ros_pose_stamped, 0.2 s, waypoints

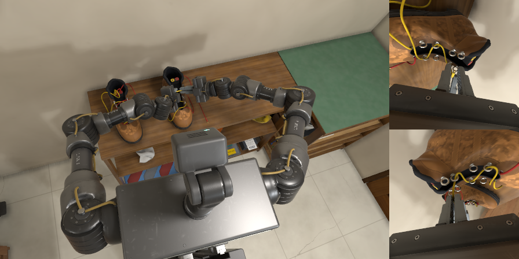R 623 -120 184, 43 74 -51, -69 -10 -72, 4. L 616 -82 183, 68 -43 -59, 69 10 72, 14. Base. Camera -26 91 1196, 39 -19 -90, -24 -97 10
right_pose: {position: {x: 0.6233, y: -0.1199, z: 0.1835}, orientation: {x: -0.741, y: 0.455, z: 0.012, w: 0.493}}
right_gripper: {position: 0.0044}
left_pose: {position: {x: 0.6163, y: -0.0819, z: 0.1834}, orientation: {x: 0.660, y: 0.600, z: 0.121, w: 0.436}}
left_gripper: {position: 0.0144}
base: {forward: 0.0000, left: 0.0000, turn_left: 0.000}

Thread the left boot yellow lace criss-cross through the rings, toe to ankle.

right_pose: {position: {x: 0.6253, y: -0.1201, z: 0.1833}, orientation: {x: -0.747, y: 0.452, z: 0.006, w: 0.488}}
right_gripper: {position: 0.0004}
left_pose: {position: {x: 0.6110, y: -0.0647, z: 0.1865}, orientation: {x: 0.660, y: 0.601, z: 0.123, w: 0.434}}
base: {forward: 0.0000, left: 0.0000, turn_left: -0.001}
